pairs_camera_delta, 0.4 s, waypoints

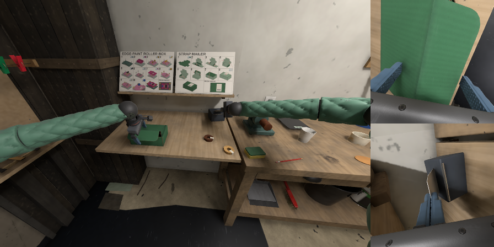R 286 -106 949, -10 -9 99, 4 99 10, 0. L -264 64 747, 3 60 80, -8 80 -60, 109. Base. Head -8 31. Camera 540, 0 -85 -52

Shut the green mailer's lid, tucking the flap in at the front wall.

R: position x=+0 y=-1 z=-2 rotation rx=+0.1 ry=+0.0 rz=+0.0 grip=+1 | L: position x=+1 y=-6 z=+2 rotation rx=+0.0 ry=+0.0 rz=+0.0 grip=-11 | head pan=+0.1 tilt=+0.0
